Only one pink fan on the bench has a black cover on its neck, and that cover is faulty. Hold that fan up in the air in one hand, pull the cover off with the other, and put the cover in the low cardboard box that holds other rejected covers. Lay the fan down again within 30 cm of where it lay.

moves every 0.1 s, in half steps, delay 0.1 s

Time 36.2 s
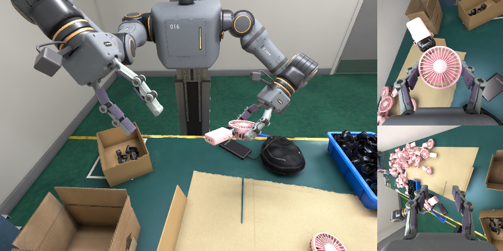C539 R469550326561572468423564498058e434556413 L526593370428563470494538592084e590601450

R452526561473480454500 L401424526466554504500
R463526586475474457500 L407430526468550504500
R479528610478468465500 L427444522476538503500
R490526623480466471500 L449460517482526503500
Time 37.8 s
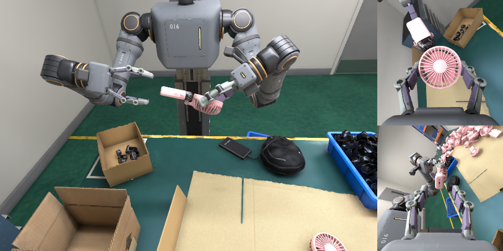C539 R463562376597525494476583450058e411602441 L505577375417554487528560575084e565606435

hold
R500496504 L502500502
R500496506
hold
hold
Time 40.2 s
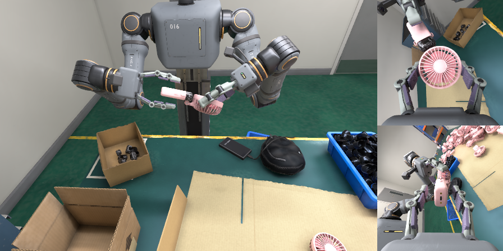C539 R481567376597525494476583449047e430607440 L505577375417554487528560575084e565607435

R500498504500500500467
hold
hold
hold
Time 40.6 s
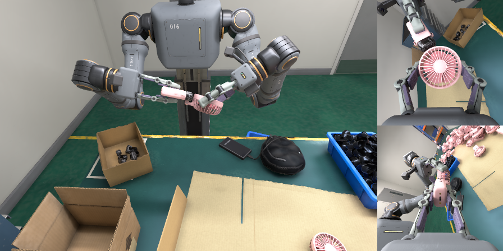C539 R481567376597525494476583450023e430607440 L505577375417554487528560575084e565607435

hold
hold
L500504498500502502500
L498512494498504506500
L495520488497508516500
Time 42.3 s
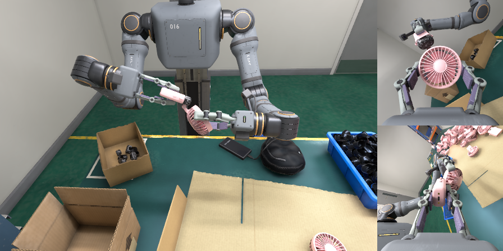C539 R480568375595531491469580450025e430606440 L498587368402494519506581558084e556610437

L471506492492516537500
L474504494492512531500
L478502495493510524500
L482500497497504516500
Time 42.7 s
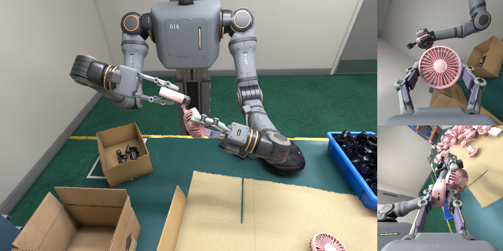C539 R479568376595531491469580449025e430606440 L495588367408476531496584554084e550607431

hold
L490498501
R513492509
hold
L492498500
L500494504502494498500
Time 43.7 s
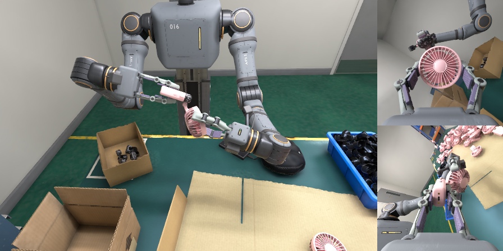C539 R481567376596527493473582449024e430607440 L497586368406479527497584555085e552608433

L506492508
hold
hold
hold
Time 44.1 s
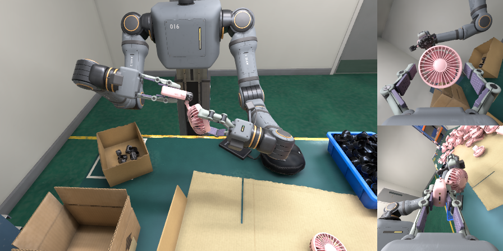C539 R481567376597525494475583449023e430607440 L498586369406479527497584555106e553609434

hold
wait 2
L506494508502498500500
L517490515506494498500
L534482528514490495500
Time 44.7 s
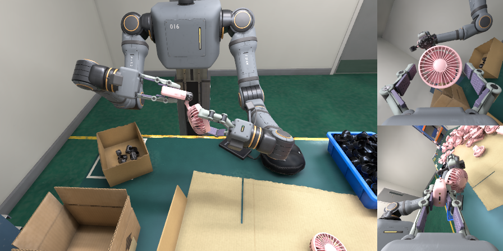C539 R481567376597525494475583449023e430607440 L498585369406479526497583555106e554610436

L544476537520486495500
L544470539524484495500
L534468536528482492500
L518468527532480492500
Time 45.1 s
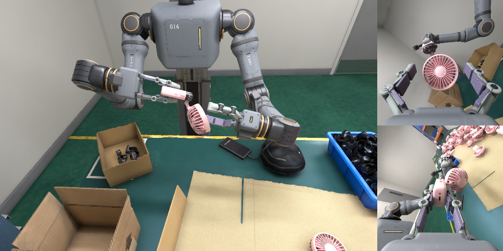C539 R481567376597525494475583449023e430607440 L506581375403481513494575566106e566613446

L505468518532478492460
L497468512534478492460
L495470510532478492460
L495470512532478492463
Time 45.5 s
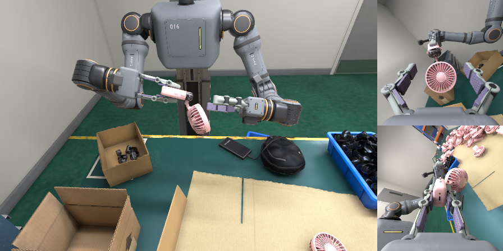C539 R481567376597525494475583449023e430607440 L507576377401485499489562577095e575613454

L495472512528480492500
L497478510522484495500
L496484506516488497500
hold
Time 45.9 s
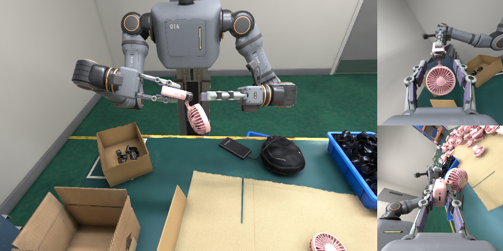C539 R481567376597525494475583449023e430607440 L506572379402490485482550585064e582611459

hold
hold
hold
L492496502502500500500
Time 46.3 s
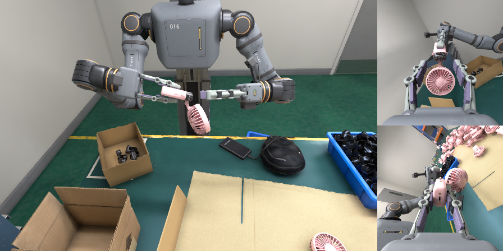C539 R481567376597525494475583449023e430607440 L506571379402491483481547586064e582611459

L482496499
L468494496502500502500
L457494493502500502500
L455494493
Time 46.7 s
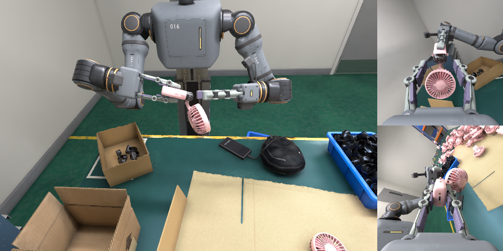C539 R481567376597525494475583449023e430607440 L501571378402490483480546587064e575615457

L460494494502500500500
L472496498
L482496501
hold
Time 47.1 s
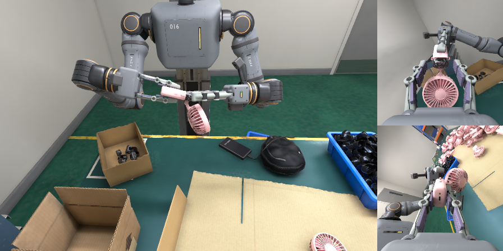C539 R481567376597525494475583449023e430607440 L495570377402490483480545587064e565617455

L496498502
hold
L498498502500500500465
hold
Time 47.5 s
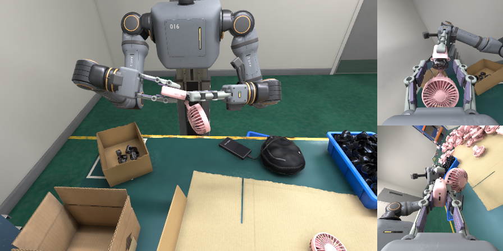C539 R481567376597525494475583449023e430607440 L495570376402490483480545587064e564618455

hold
hold
hold
hold
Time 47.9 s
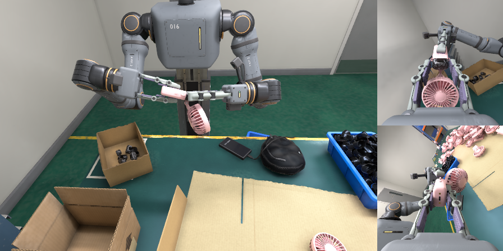C539 R481567376597525494475583449023e430607440 L495570377402490483480545587039e564618455

hold
hold
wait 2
L504500502
L510502503
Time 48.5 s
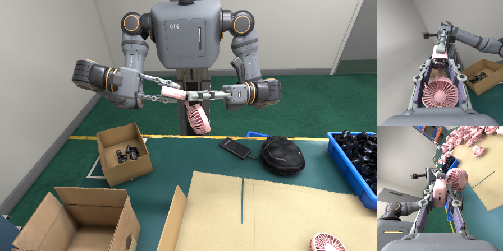C539 R481567376597525494475583449023e430607440 L495570377402491483480545587039e564618455

L518504503
L528508502
L536510504
L538512504
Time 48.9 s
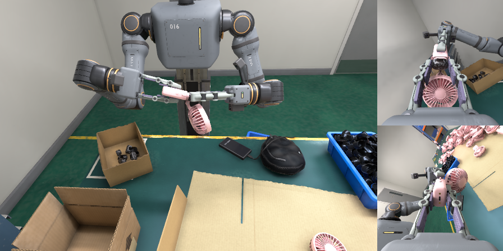C539 R481567376597525494475583449023e430607440 L499572377402491483480545587039e571616456

L540512506
L544514505
L542512505
L534510504
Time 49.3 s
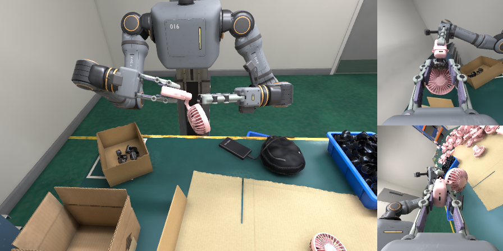C539 R481567376597525494475583449023e430607440 L506574377402491483480545587039e581612459

L520504503
hold
hold
hold
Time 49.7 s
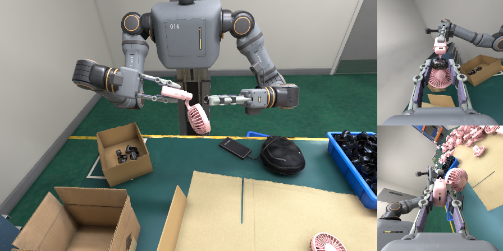C539 R481567376597525494475583449023e430607440 L509575377402490483480545587039e584610460

hold
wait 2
L508512505503500490500
L521530509509500479500
L539558516516500461500
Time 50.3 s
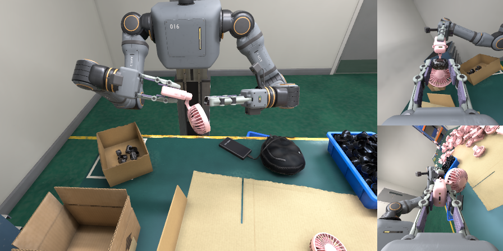C539 R481567376597525494475583449023e430607440 L510577377402496482482544588039e587609461

L550584523521498449500
L546604531521498445500
L532614536517498453500
L506614538510498469500
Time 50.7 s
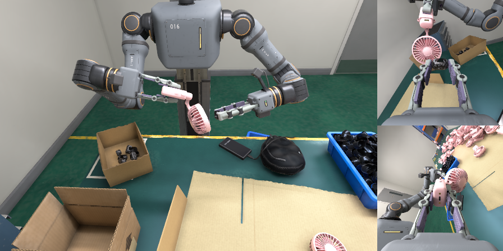C539 R481567376597525494475583449023e430607440 L518594382405527482493537593039e599600466

L482612537505496484500
L460606527502494496500
L445602515500490504500
L432598498500488508500
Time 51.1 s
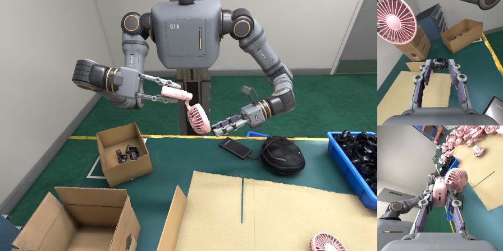C539 R481567376597525494475583449023e430607440 L513614386407532480492535593039e589610475

L425594483504486506500
L420590471512488499500
L416586463520490493500
L411582457531496486500
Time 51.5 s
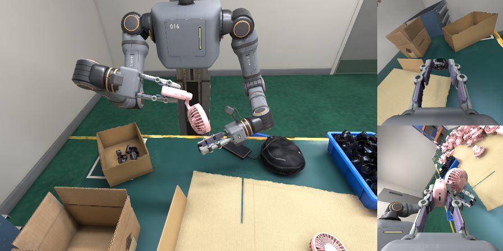C539 R481567376597525494475583449023e430607440 L499631382408531475484530594039e562622476

L411576455539500480500
L417570457542502471500
L430566462542504469500
L452564475532504474500
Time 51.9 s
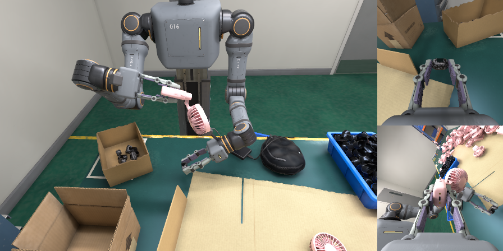C539 R481567376597525494475583449023e430607440 L484644374414548485488508599039e540623463

L475560487521502483500
L492552496
L500540500
L502528502
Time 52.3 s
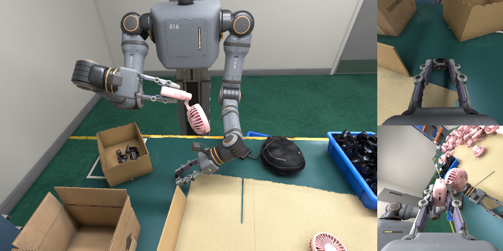C539 R481567376597525494475583449023e430607440 L481654372417556491489500599039e536621458

L502516502500500500518
L502508500
hold
L500502500
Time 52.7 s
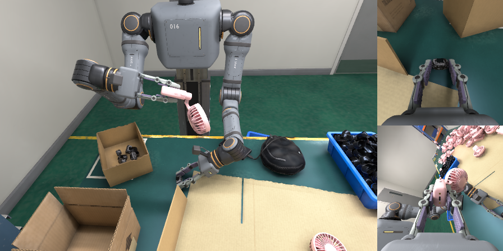C539 R481567376597525494475583449023e430607440 L481657372417556492489499599050e537621458

hold
hold
L500496504
hold
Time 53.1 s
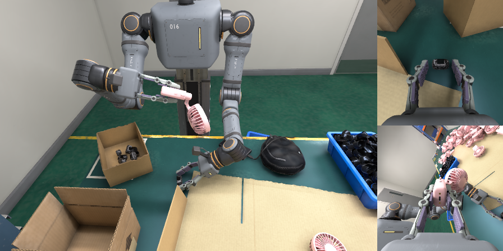C539 R481567376597525494475583449023e430607440 L481657372417556491489500599057e536621458

hold
hold
L502486502
L506474504
L514452505498502502500
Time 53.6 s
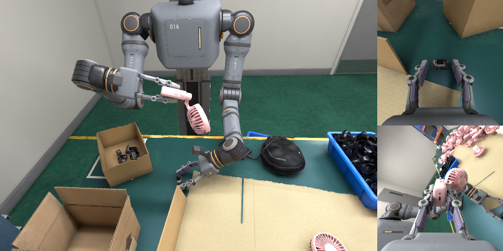C539 R481567376597525494475583449023e430607440 L481655372417556491489499599057e537621458

L522436507496504504540
L541428512493510512540
L561428516489516523540
L582428523482520533540
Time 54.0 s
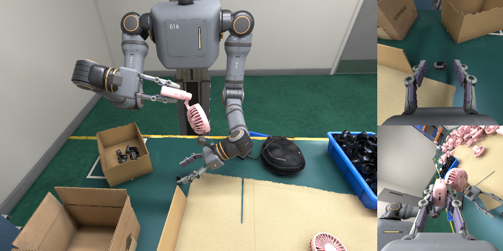C539 R481567376597525494475583449023e430607440 L487644373414550493494503600076e543621458

L596424524477522542531
L600416524471518546500
L598408522469512548500
L587398519467504548500
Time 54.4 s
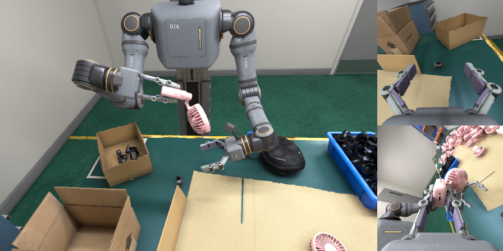C539 R481567376597525494475583449023e430607440 L504630377404527497502518598106e564619460

L577390511467498550500
L560384500467490552500
L541384485467486556500
L514388467470490560500
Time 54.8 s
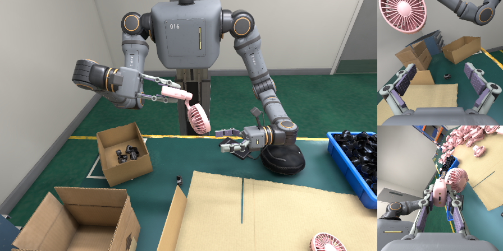C539 R481567376597525494475583449023e430607440 L515611378400496491490537593106e577615464

L489398455472498564500
L465406454474512560500
L448416463477522550500
L439430482484522533500
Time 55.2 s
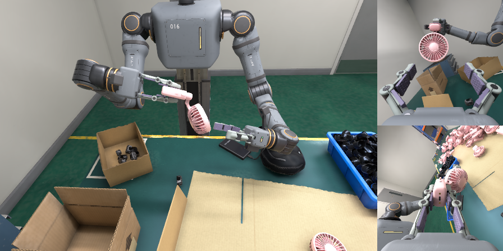C539 R481567376597525494475583449023e430607440 L512594370408461499480545587106e565617452

L436444498491516517500
L444458505
L454470509498502502500
L468480506
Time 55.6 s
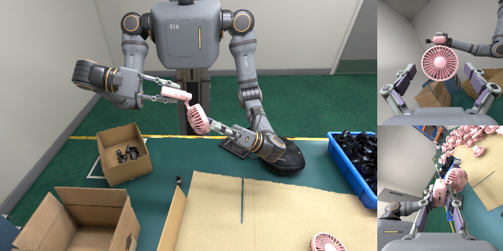C539 R481567376597525494475583449023e430607440 L501586370412454508483548586106e555616447

L480488503500500500468
hold
L496496502
hold
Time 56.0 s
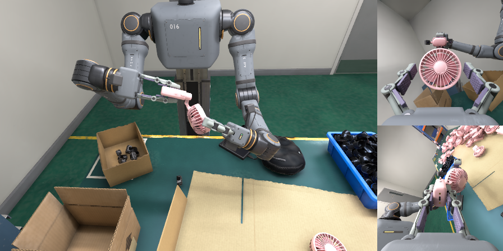C539 R481567376597525494475583449023e430607440 L499585370412454508483547586095e553617447

hold
hold
hold
hold
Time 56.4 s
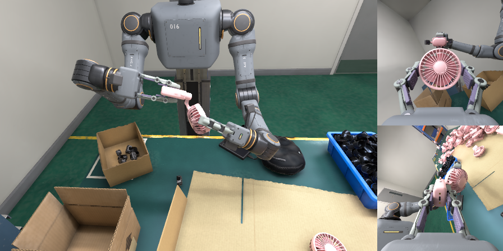C539 R481567376597525494475583449023e430607440 L499585370412454508483548586084e553617447

L506494506500498496500
L513488509502494492500
L519484515503490484500
L521478519505486476500
L521476521506482470500
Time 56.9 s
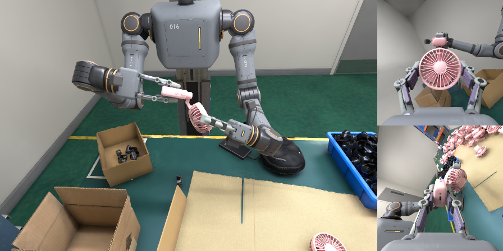C539 R481567377597523496478583449023e430607440 L501583371409460503482548586085e558617450

L519474521508480463500
L517472519508480463500
L515472519508480463500
L511472519506480464500
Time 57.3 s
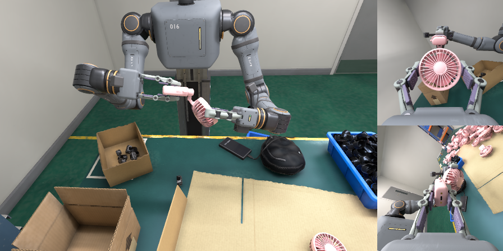C539 R482566377598519498482584449025e430607441 L503580373402481490482547586084e570616456

L507472520508480463500
L503470518508482463500
L499470518508482463500
L497468518506482464500
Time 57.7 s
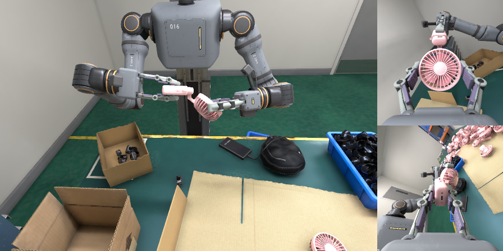C539 R481565377598519498483585449026e430607440 L505577375403507476482547586085e581611457

L495468518506482466500
L495470516506484472500
L493472514505488480500
L493478512501494488500
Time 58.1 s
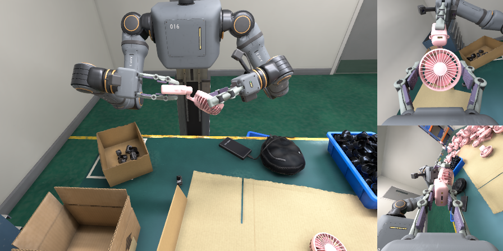C539 R481565377598519498482584449026e429607440 L505574377410528466482547586084e584608454

hold
hold
hold
L493482510500500498500
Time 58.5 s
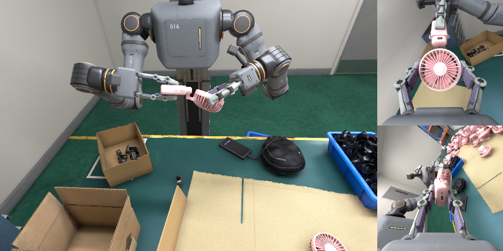C539 R480565377598519497482584449026e429607440 L505574377412531464482547586084e583608453

L491478513502496492500
L487474515503492484500
L485474515503490482500
L485474513503492482500
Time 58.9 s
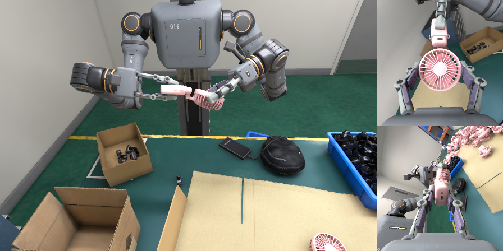C539 R480565377598520497482584449026e428607440 L505573378417540460481547586084e578609448

L485476513503494486500
hold
L489482511500500500500
hold
